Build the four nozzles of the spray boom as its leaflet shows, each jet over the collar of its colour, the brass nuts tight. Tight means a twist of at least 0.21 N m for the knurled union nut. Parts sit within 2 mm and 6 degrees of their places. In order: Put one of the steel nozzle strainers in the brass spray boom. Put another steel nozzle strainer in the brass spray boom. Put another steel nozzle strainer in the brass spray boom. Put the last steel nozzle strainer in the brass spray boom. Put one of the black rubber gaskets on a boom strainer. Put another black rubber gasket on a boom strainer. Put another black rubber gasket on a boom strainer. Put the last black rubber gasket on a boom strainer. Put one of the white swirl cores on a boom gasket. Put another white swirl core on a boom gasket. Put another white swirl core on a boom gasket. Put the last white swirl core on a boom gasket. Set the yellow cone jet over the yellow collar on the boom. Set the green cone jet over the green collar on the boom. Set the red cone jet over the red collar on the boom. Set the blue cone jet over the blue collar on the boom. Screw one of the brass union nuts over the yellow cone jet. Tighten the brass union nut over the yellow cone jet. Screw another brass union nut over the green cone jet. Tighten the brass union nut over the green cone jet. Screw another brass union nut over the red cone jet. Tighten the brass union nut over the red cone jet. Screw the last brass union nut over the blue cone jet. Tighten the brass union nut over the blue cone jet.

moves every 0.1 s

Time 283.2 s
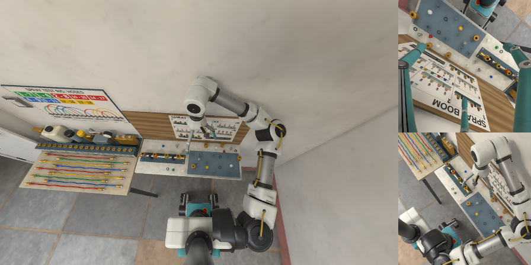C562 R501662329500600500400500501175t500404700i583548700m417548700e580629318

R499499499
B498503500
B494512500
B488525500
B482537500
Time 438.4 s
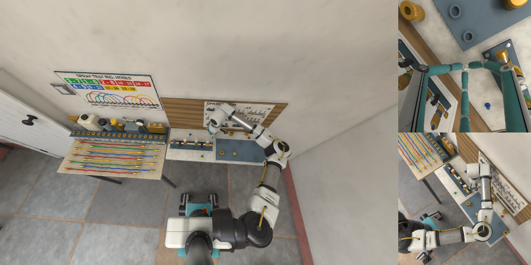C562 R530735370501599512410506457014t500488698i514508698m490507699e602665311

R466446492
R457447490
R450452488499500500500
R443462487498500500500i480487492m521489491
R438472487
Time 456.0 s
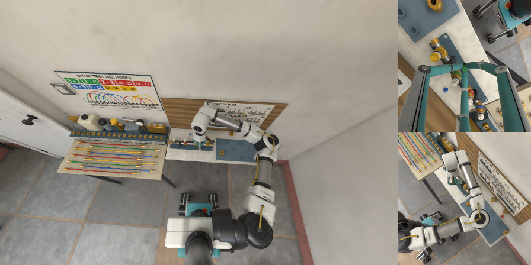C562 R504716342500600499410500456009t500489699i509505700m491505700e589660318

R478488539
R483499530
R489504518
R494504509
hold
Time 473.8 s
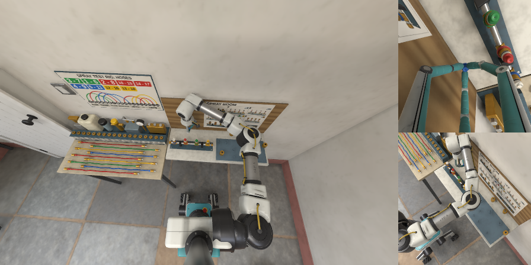C562 R485717375501598519410510457009t500491700i510506700m490506700e565654325

R489470444497500500500
R482486437
R473495437497500499500
R460498449497500499500
R445499470497500500500
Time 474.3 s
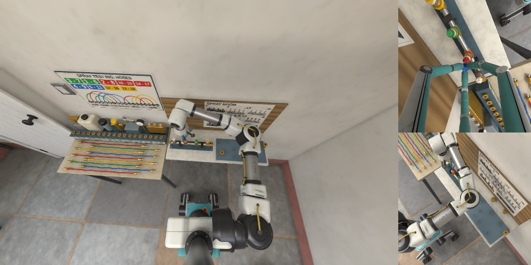C562 R478707353501599517410508457009t500491700i510506700m490506700e562651325

R442503495497500500500
R449509517
R465517524498500500500
R481523519
R492522509
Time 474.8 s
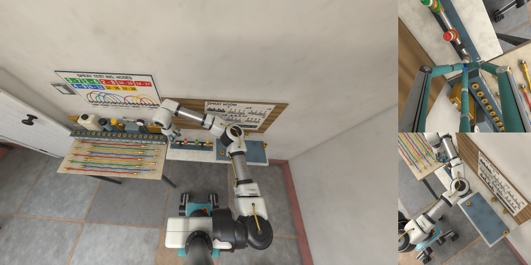C562 R459712354502599512410507457009t500491700i510506700m490506700e544652325

R498515502
hold
hold
hold
hold
R500500499i494497497m505495497
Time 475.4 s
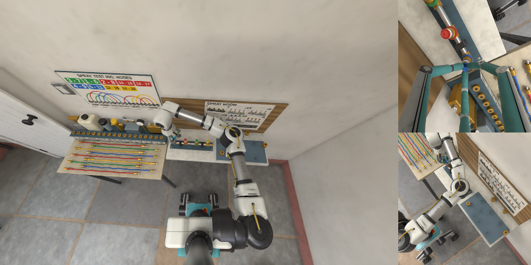C562 R459716355501599513410507456009t500491700i510506700m490506700e544654325

R500501500
R500502500
R500503500
R499504499
R499504499t500505498m506497498
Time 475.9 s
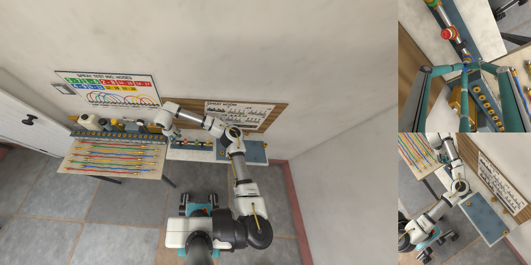C562 R459717355501599513410507456009t500491700i509506699m489505699e544655325

hold
hold
hold
R499498499
R499495499
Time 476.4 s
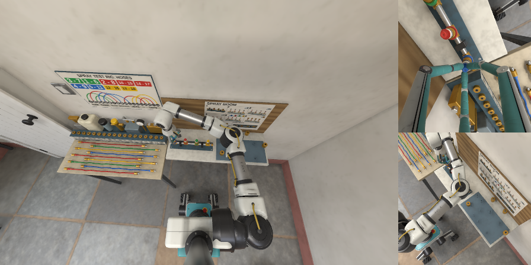C562 R459717355501599513410506456009t500491699i509506699m489506699e544655325

R499495499
hold
hold
hold
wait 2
R499501499
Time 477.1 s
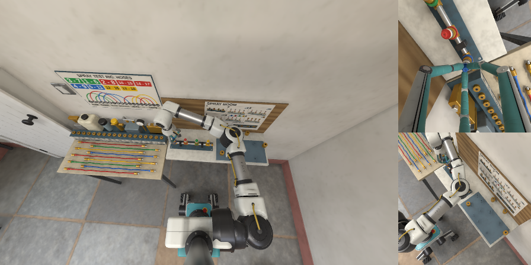C562 R459716355501599513410507456009t500491699i509506699m490506699e544655325

R499502499
R499504499i495495498m506497498
R499504499
R499504499
hold
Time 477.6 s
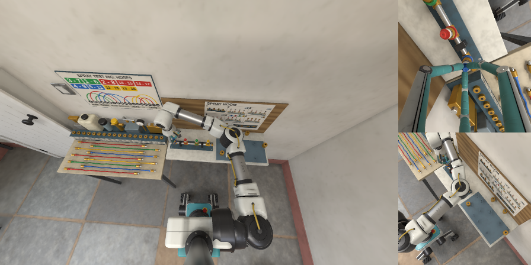C562 R459718355501599513410507456009t500491699i510506699m490506699e544655325

hold
hold
hold
Rt500502499i497498499m503498499
Rt500501500i500500501m500500501
Rt500499500i501501500m499501500
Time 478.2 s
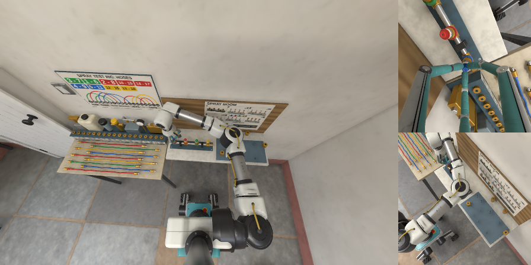C562 R459718355501599512410506456010t500490700i510506699m489507700e544656325

Rt500498500i502501500m499501500
Rt500498500i503501500m498501499
Rt500497500i503502500m498501500
Rt500494500i505503500m497502500
Ri503502500m498501500
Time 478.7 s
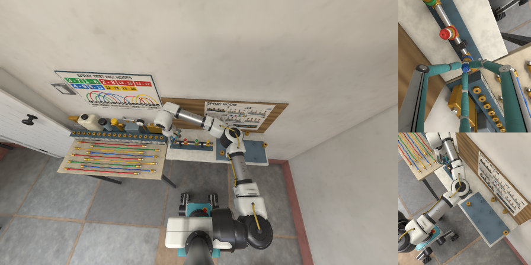C562 R459718355501599513410507456021t500484700i515509699m486509699e544656325

Ri501500500
hold
R499497498
R499493498
R499488499
R499482499
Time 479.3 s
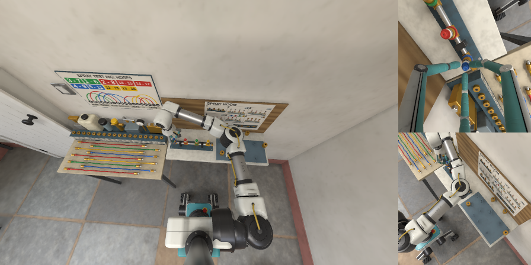C562 R459716355501599513410507456022t500483700i515508699m485509699e544655325

R503480493500497500500t500494500i504503500m495503500
R510481482500493499500t500489500i509506500m490505500
R521487469499485498500t500490500i509505500m491505500
R532494457498474497500
R543502455497466496500
